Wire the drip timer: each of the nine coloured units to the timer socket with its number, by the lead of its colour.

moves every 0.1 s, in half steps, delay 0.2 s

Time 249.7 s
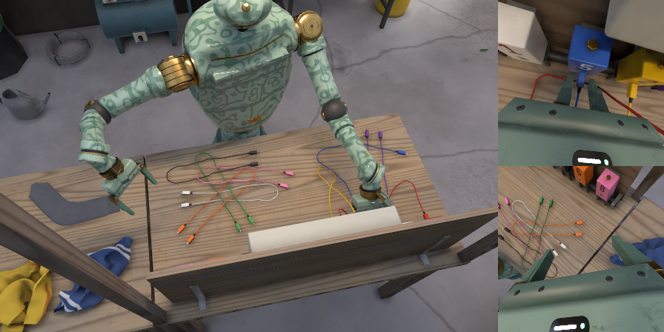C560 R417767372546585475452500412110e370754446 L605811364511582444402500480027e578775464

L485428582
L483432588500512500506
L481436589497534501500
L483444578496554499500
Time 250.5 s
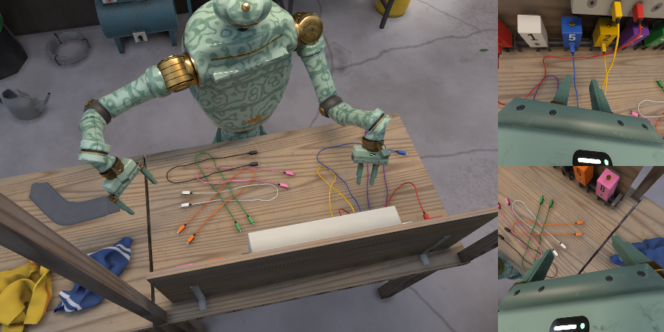C560 R417767372546585475452500412110e370754446 L599784394491579440401501515033e581786479

L494484566495578504500
L494492569495578504500
L496500573495576504500
L497508575496576502500e573448550
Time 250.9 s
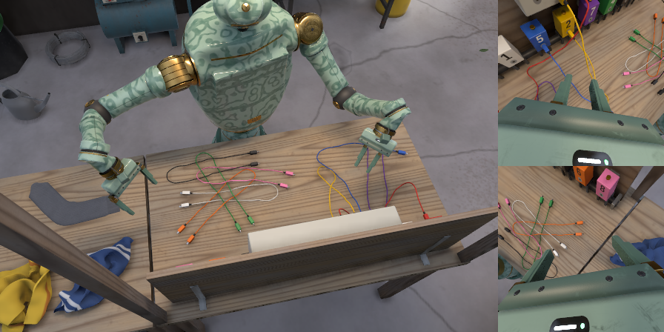C560 R417767372546585475452500412110e370754446 L597779409456577453429502570033e598779488

L501516580499578502500e576436552
L504524583501576503500e564434544
L507528585501576503500e552434533
L511530580499572502500e540440523
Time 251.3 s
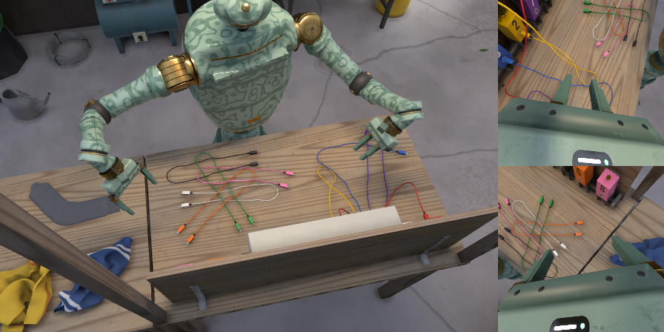C560 R417767372546585475452500412110e370754446 L596782425436575483477502597033e612768498

L514528572499564502500e532446517
L514526565500558500500e533436513
L519528561499556497500e533420508
L525532566499556497500e528420505
